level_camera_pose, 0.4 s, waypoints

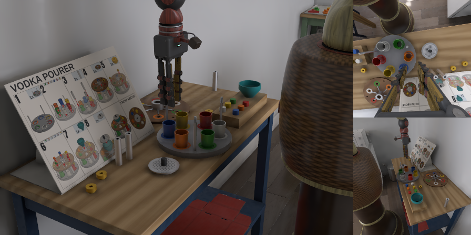R -14 452 1154, 1 100 1, -59 1 -80, 32. Camera 1448, 0 41 91, 100 1 0
R496613539501600501441501420032

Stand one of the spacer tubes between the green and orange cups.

R473618527501600500484500401032
